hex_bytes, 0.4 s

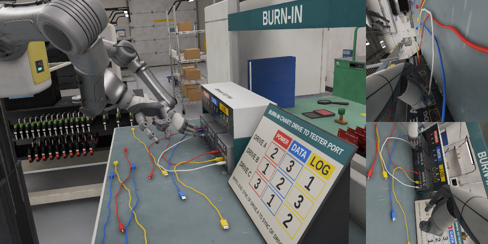R -91 316 941, 42 82 -39, 70 -1 72, 15, tips 15 29 134, 16 72 135, 7 47 80, -11 43 71. L 41 477 1417, 87 48 6, -9 5 99, 1, tips 16 -36 135, 18 -58 135, 7 -48 67, -11 -46 60. Base. Camera 523, -2 28 96, 100 7 0

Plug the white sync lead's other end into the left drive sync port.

800800800800800800DA48008008008008008008008008008008008007F1804820800800800FFF82670D7668318D6753800800800800800800800800800
